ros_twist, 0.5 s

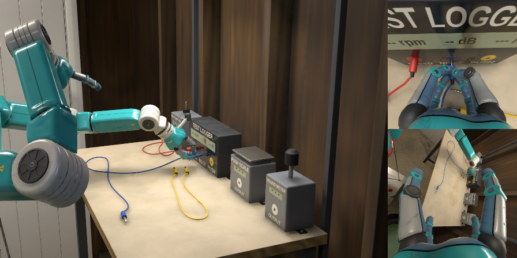R 321 -81 396, 26 74 -62, 97 -18 18, 126, tips 0 -73 123, 72 0 123, 0 72 123, -72 0 123. L 721 429 57, 73 12 -67, 58 -62 52, 3, tips 0 2 120, 6 0 122, 0 -15 121, -14 0 121. Base. Camera 375 -1260 632, 19 94 -27, 98 -20 0

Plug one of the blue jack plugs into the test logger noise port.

right_twist: {linear: {x: -0.001, y: 0.000, z: 0.000}, angular: {x: 0.00, y: 0.00, z: 0.00}}
right_gripper: {position: 0.126}
right_thumb: {thumb_x: 0.000, thumb_y: 0.000, thumb_z: 0.000}
right_index: {index_x: 0.000, index_y: 0.000, index_z: 0.000}
right_middle: {middle_x: 0.000, middle_y: 0.000, middle_z: 0.000}
right_ring: {ring_x: 0.000, ring_y: 0.000, ring_z: 0.000}
left_twist: {linear: {x: 0.022, y: 0.003, z: 0.001}, angular: {x: 0.00, y: 0.00, z: 0.00}}
left_gripper: {position: 0.000}
left_thumb: {thumb_x: 0.000, thumb_y: -0.010, thumb_z: -0.010}
left_index: {index_x: -0.010, index_y: 0.000, index_z: -0.018}
left_middle: {middle_x: 0.000, middle_y: 0.012, middle_z: -0.016}
left_ring: {ring_x: 0.012, ring_y: 0.000, ring_z: -0.014}
cmd_vel: {linear: {x: 0.000, y: 0.000}, angular: {z: 0.000}}
